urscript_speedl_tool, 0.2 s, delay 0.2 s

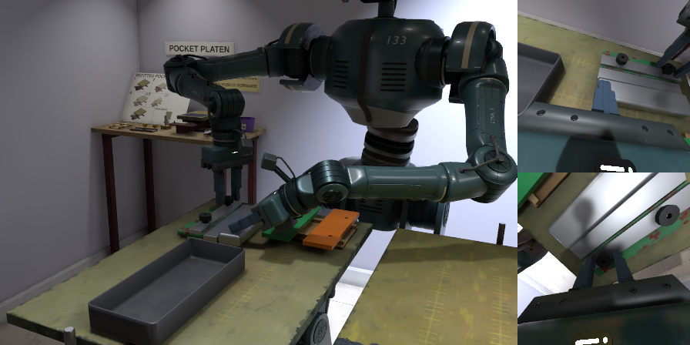R -66 346 1055, 0 100 0, -73 0 -69, 34. L -40 352 895, -80 52 30, 36 2 93, 0. Base. Camera 1271, 0 26 96, 100 -1 0

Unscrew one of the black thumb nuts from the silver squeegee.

speedl(in_tool([0.000, -0.001, 0.002, -0.02, 0.00, -0.17]), a=5) # right
rq_move(255) # right
speedl(in_tool([0.000, 0.000, 0.000, 0.00, 0.00, 0.00]), a=5) # left
rq_move(255) # left
set_base([0.000, 0.000, 0.00])
